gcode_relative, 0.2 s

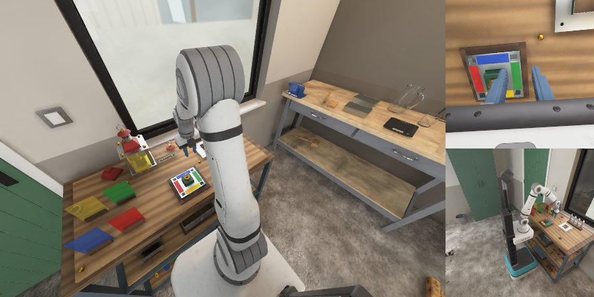R 521 -49 164, 5 0 -100, 5 -100 0, 34. Base. Camera -8 105 707, 60 -39 -70, -55 -83 0

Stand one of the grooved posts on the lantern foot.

G91 G1 X37.5 Y-38.5 Z8.0 A0.0 B-1.8 C0.0 S34.4
